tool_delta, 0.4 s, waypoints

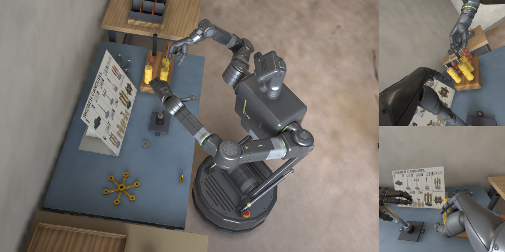R 88 1390 1378, -19 72 -67, -96 0 28, 14, tips 15 26 125, 15 68 126, 6 43 74, -10 40 66, -21 39 60. L 28 1425 1197, -19 88 43, 35 47 -81, 96, tips 15 12 123, 21 -106 124, 4 -106 125, -13 -107 122, -28 -104 102. Base. Camera 1626, 9 81 58, 99 -11 0

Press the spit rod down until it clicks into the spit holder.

R500499499500500500501t500499500i499499500m500500499r500500500l500500500 L501509521500500500500 B500500500
